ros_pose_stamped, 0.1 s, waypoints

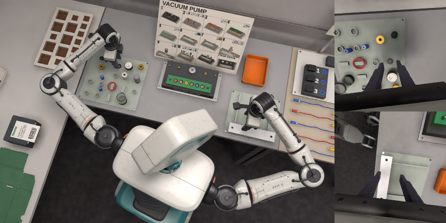R 409 -219 945, 0 0 -100, 98 22 0, 62. L 421 449 905, 0 0 -100, 95 31 0, 40. Base. Camera -69 -76 2267, 26 14 -96, 45 -89 -1
right_pose: {position: {x: 0.4089, y: -0.2195, z: 0.9447}, orientation: {x: -0.624, y: -0.781, z: -0.002, w: 0.001}}
right_gripper: {position: 0.0617}
left_pose: {position: {x: 0.4208, y: 0.4495, z: 0.9047}, orientation: {x: -0.585, y: -0.811, z: 0.001, w: 0.000}}
left_gripper: {position: 0.0403}
base: {forward: 0.0000, left: 0.0000, turn_left: 0.000}

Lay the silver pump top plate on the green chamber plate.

right_pose: {position: {x: 0.3997, y: -0.2674, z: 0.9224}, orientation: {x: -0.622, y: -0.783, z: -0.002, w: 0.001}}
left_pose: {position: {x: 0.4208, y: 0.4495, z: 0.9048}, orientation: {x: -0.582, y: -0.813, z: 0.002, w: 0.002}}
